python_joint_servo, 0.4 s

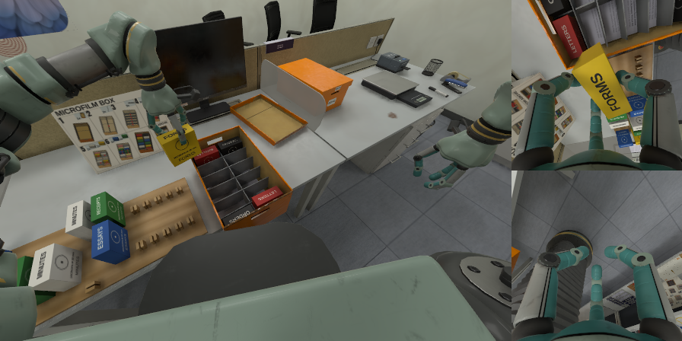R joints 55 101 -52 112 -119 111 -53, 291 -545 230, -2 1 -100, -86 -50 1, 28, tips 0 -22 147, 19 11 147, -19 11 147. L joints 98 29 -87 83 -124 121 -135, 553 157 273, -2 -1 -100, -85 -53 2, 47, tips 0 39 147, 25 -14 145, -22 -15 145. Torso joints 348. Base. Head -10 52. Camera 99 -15 625, 60 -11 -79, -17 -98 0
right.servo_j([0.959, 1.758, -0.916, 1.952, -2.070, 1.939, -0.926])
right.gripper.move(0.028)
right.move_thumb(0.000, -0.022, 0.147)
right.move_index(0.019, 0.011, 0.147)
right.move_middle(-0.019, 0.011, 0.147)
left.servo_j([1.711, 0.507, -1.515, 1.453, -2.169, 2.115, -2.348])
left.gripper.move(0.047)
left.move_thumb(0.000, 0.039, 0.147)
left.move_index(0.025, -0.014, 0.145)
left.move_middle(-0.022, -0.015, 0.145)
torso.move(0.348)
base.move(0.000, 0.000, 0.000)
head.move(-0.174, 0.908)

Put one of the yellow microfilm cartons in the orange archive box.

right.servo_j([0.960, 1.759, -0.916, 1.956, -2.070, 1.939, -0.923])
right.move_middle(-0.020, 0.011, 0.147)
left.servo_j([1.726, 0.298, -1.549, 1.236, -2.132, 2.071, -2.521])
left.gripper.move(0.032)
left.move_thumb(0.000, 0.022, 0.142)
left.move_index(0.025, -0.005, 0.144)
left.move_middle(-0.019, -0.002, 0.142)
